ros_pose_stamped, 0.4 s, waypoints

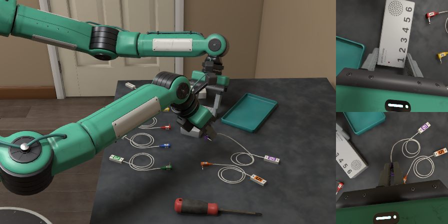R 788 97 74, 45 33 -83, 69 -71 9, 8. L 756 287 18, -12 -45 -88, -96 27 -1, 60. Camera 832 -813 739, -14 82 -55, 99 16 -1
right_pose: {position: {x: 0.7880, y: 0.0973, z: 0.0745}, orientation: {x: -0.880, y: -0.372, z: -0.286, w: 0.068}}
right_gripper: {position: 0.0085}
left_pose: {position: {x: 0.7564, y: 0.2868, z: 0.0181}, orientation: {x: 0.585, y: -0.774, z: 0.148, w: 0.189}}
left_gripper: {position: 0.0599}

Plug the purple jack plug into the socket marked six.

right_pose: {position: {x: 0.7735, y: 0.1016, z: 0.0800}, orientation: {x: -0.814, y: -0.502, z: -0.278, w: 0.094}}
right_gripper: {position: 0.0002}
left_pose: {position: {x: 0.7595, y: 0.2831, z: 0.0392}, orientation: {x: 0.585, y: -0.775, z: 0.149, w: 0.185}}
left_gripper: {position: 0.0498}
